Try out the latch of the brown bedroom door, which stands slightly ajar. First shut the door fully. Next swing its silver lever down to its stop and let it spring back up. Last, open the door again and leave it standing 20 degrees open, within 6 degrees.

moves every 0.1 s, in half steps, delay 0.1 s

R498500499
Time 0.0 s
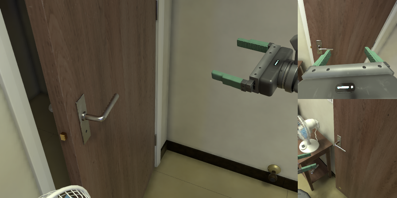C537 R546588408424507565560471574110e577517303

R488502499502498497500
R474508502505494489500
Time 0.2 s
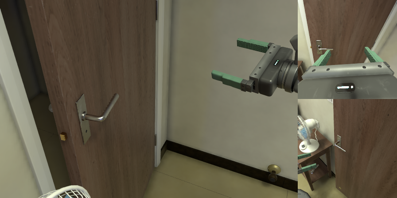C537 R546588408424508564560470574110e577517304

R458516505508488478500
R447520507509484472500
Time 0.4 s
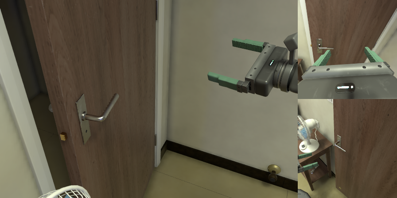C537 R542590409422511561554464576110e578517305

R441524508512482469500
R438526508512482469500
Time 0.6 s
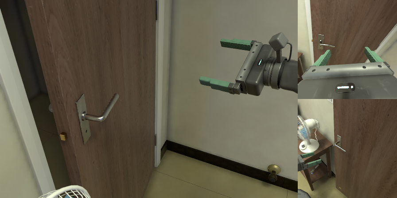C537 R535592410420518557545455577110e579517307

R438526508513482467500
R439524507513482467500
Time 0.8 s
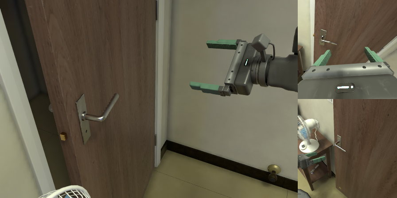C537 R529595411418525552534447578110e579517310

R442526506513482467500
R445526509513482467500
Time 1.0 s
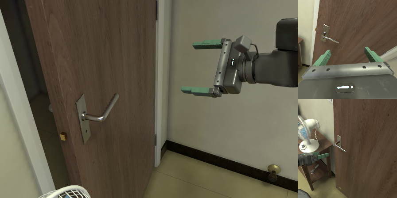C537 R523598412419532548522440577110e578517312

R445526509513482467500
R447524510512482469500
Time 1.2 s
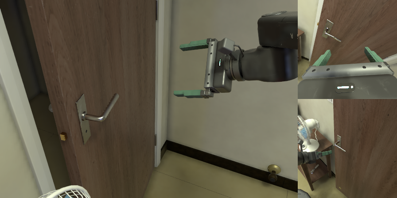C537 R517601413420540544509435575110e578517315

R448524508510482468500
R450524509511482466500
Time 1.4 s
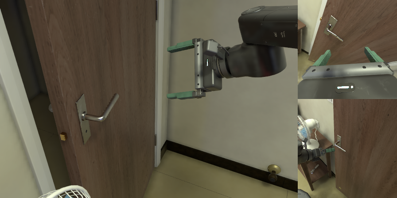C537 R511603414422547541496431573110e576517318

R452524510513482467500
R454524510513482467496
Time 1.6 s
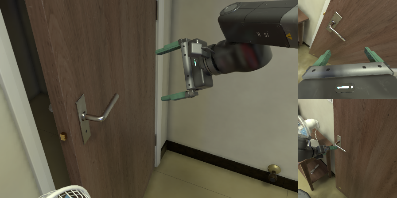C537 R506606416425555538483429569110e574518321

R455524508512482469500
R455524508512482469482
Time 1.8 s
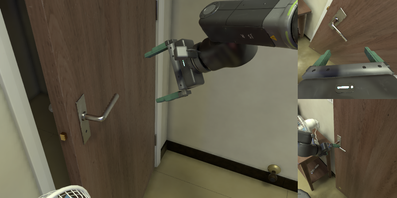C537 R501609417430562535470429564107e571518324

R459524510513482467500
R460524512513482467486
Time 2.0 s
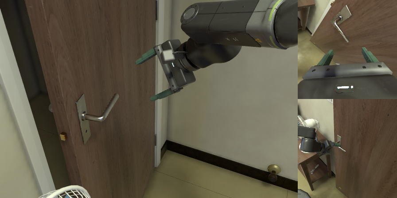C537 R497611418435568534457431558092e567519327

R462524510513482467500
R462522510513482467486
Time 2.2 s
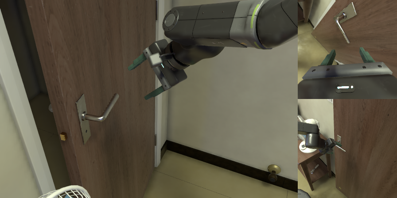C537 R492614420442574532445434552078e563520330

R464522509513482467500
R466522511514482469486
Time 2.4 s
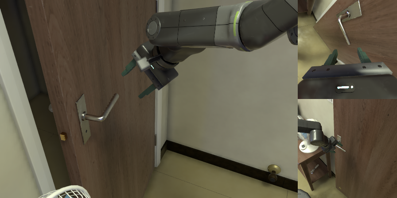C537 R488616421449580532434440545064e559521333

R468522512513482470500
R470520511510482471500
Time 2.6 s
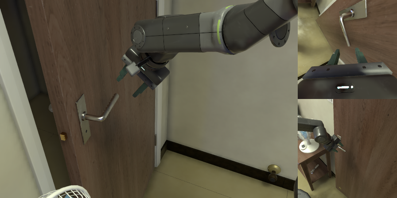C537 R485619422456583533425445538050e554523335

R476516510510486475500
R483512507509488480500
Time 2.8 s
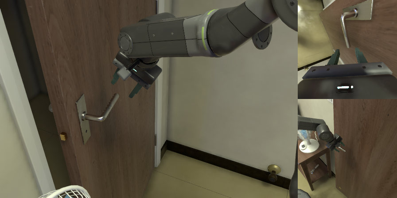C537 R482621424462586533418452532050e550525337

R491506503506492487500
hold
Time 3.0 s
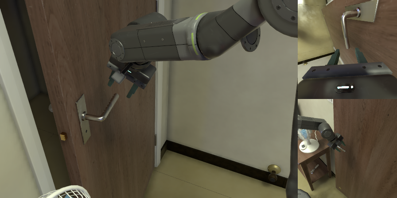C537 R480622424466587534415456527050e548526338

R501500498
hold
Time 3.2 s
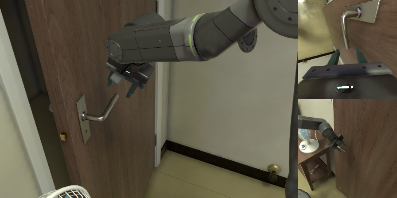C537 R480622424466587535414456527050e548526338

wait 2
R501498498
R502498497
hold
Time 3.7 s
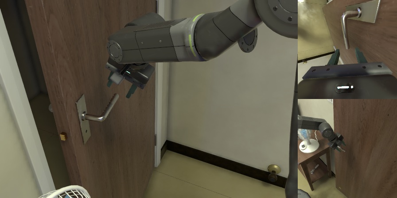C537 R480622424466587534415456527050e548526338

hold
R500500500500500500496
R492518504501498498500
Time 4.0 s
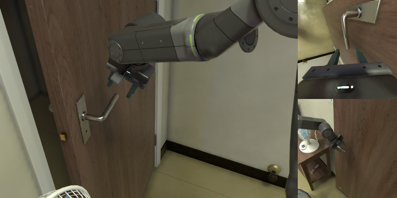C537 R480622424466587534415456527050e548526338

R483538510501498498494
R479550517
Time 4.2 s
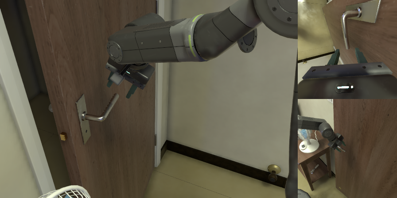C537 R479625425466588534414456527050e545527340

R479550520
R483544517
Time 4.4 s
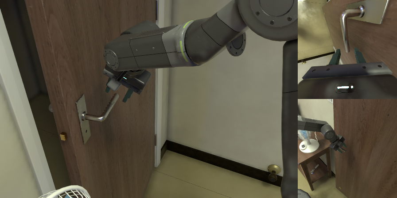C537 R477630427466588534414457527044e541530344

R486538513500500500494
R493524507
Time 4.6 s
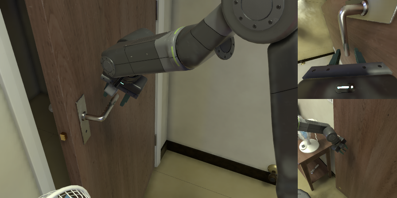C537 R475635429466588534414457526038e538532347

R495514504
hold
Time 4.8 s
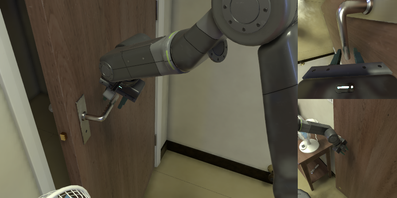C537 R474637430467588534414457527038e537533348

hold
R501498498502500501462
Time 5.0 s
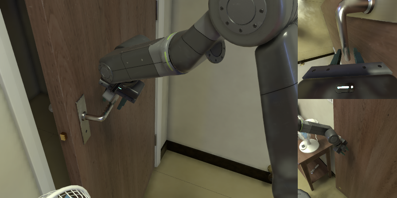C537 R474638430466588534414457527038e537533348

hold
R501498498500500500500
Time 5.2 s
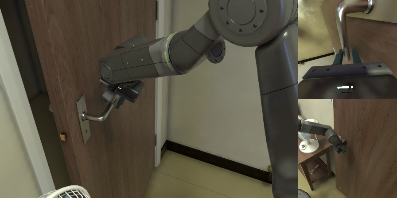C537 R474638430466587535414456526016e537533348

hold
hold
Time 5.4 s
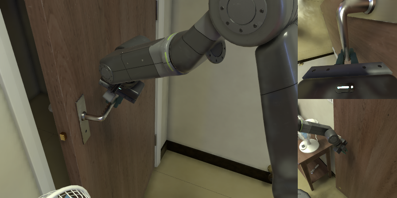C537 R474638430466587535414456525016e537533348

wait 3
R504496498
hold
hold
R494496501
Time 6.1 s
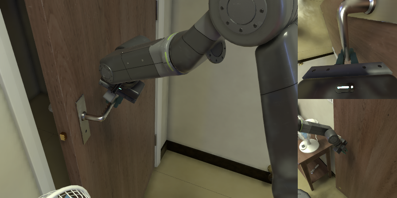C537 R474638430466587535414456525016e537533348

R482496505498508499500
R464496509498510499500
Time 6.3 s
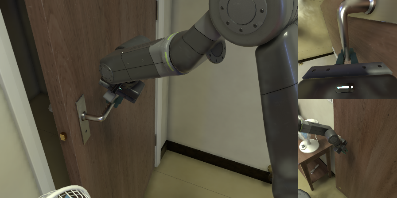C537 R473638430466587535414456525016e536534348

R452496513499512502500
R448496515499514502500
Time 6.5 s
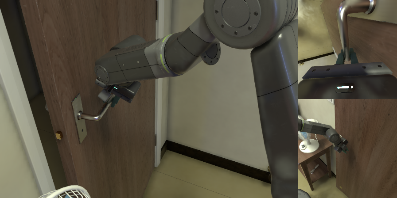C537 R469638432467588536414457528016e533536349

R451496515499514502500
R458496512499512502500
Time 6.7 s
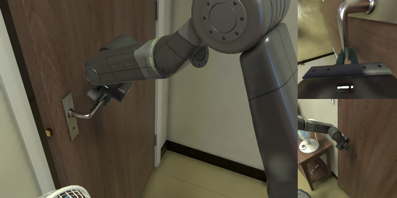C537 R463638433469587537416457531016e529538350

R466496511499510502500
R473496508498510499500
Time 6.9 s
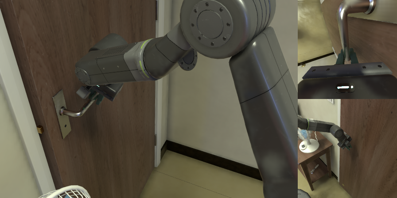C537 R458638435470587538417456534016e527540351

R478496507498508499500
R474496509499508502500
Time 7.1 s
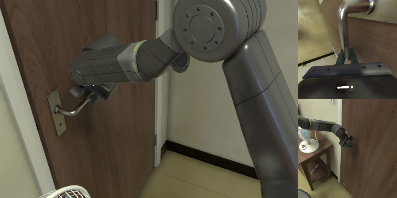C537 R457638436471588538417457536016e525541352

R470496511
hold
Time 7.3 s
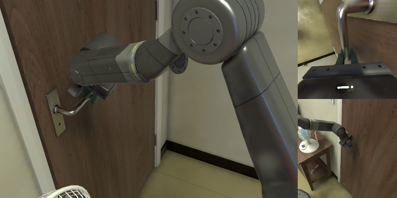C537 R455638436472588539418457537016e524543352

hold
hold
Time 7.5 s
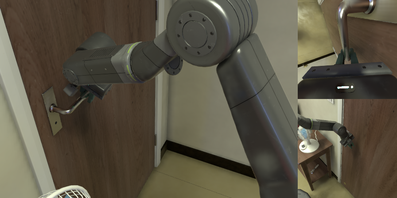C537 R454638437472588539418457537016e523543352

hold
R497508498491504506500
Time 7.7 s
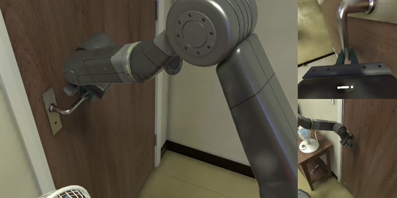C537 R454638437471588539418457537016e523543352

R500520493480502511500
R497536486469502513500
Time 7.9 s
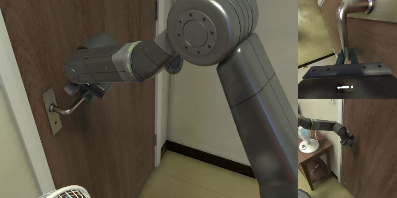C537 R453639436468588534419455539016e524543354

R496546481463502515500
R494548477460504516500
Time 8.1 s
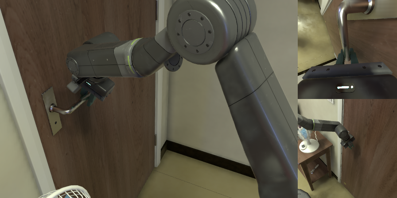C537 R453643435462590523422456544016e524545357

R491548474460504516500
R489546470461504514500
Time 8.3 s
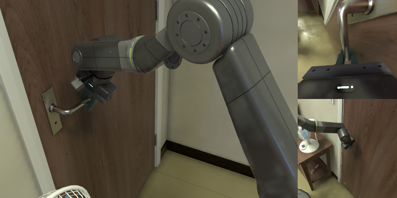C537 R452646433457590510424458550016e524547361

R487544466463504515500
R486542464464504514500
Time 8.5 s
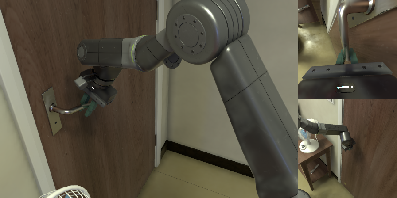C537 R451650431451587499427459555016e524550365

R485538465466504511500
R486532468474504506500
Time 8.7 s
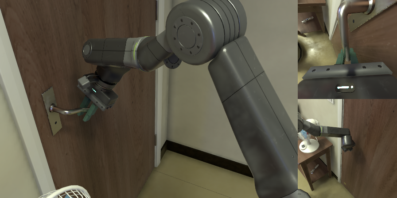C537 R450652428447584490429462560016e524552368

R488526475482504505500
R490520479
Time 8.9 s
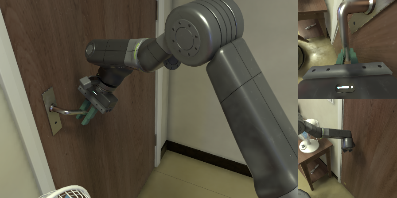C537 R449654427444582485431464562016e524554369

R493516483494502498500
hold
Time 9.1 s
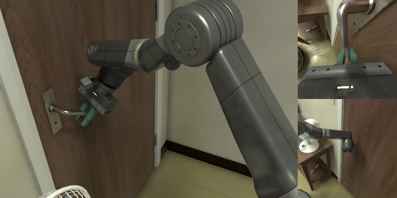C537 R449654427444581484431464563016e524554370

hold
R497510491502502494500
R499504497508502491500
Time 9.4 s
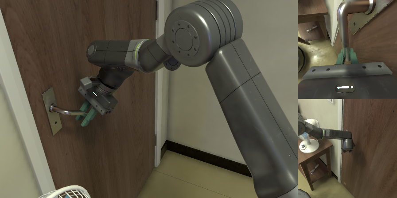C537 R449654427444581485431464563016e524554369

R503498507518502488500
R504492512523502484500
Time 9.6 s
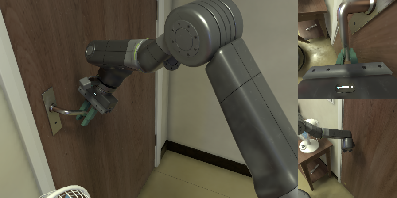C537 R449653428446584489430463561016e524552367

R505484518529502483500
R505480518530502482532
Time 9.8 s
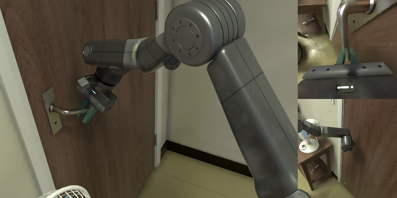C537 R450651430451587498428461557016e524550364

R505474518531502483500
R505472518531502483500
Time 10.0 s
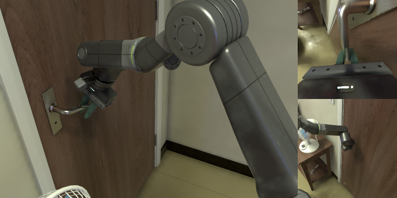C537 R452648432456590509425458552016e524547361

R507468515531502483500
R506466512531502483500
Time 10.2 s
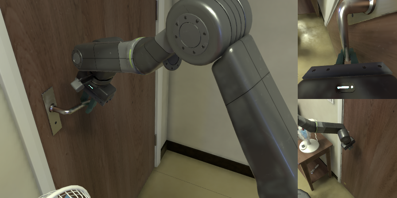C537 R452644435461590521423456546020e524545357

R513470506529502483500
R511468502525500488500
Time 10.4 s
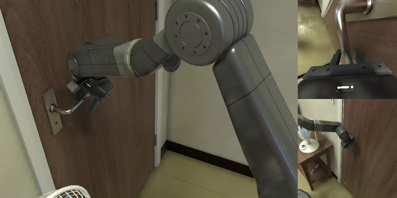C537 R453641436467589531420456542048e524543354

R509480501515500493500
R503492499
